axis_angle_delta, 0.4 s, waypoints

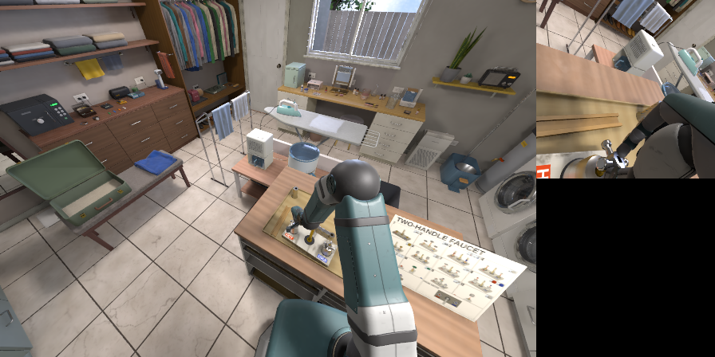R 522 222 128, 5 -4 -100, 88 48 3, 6, tips 15 32 124, 15 62 125, 6 44 74. Base. Camera 15 199 941, 66 22 -71, 32 -95 0

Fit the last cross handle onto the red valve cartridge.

position: -0.8 -0.2 0.1; rotation: -0.63 0.77 -0.13 0.8; gripper: 0.7; thumb: 0.0 0.0 0.1; index: 0.0 0.2 0.1; middle: 0.0 0.0 0.0
base: 0.0 0.0 0.0
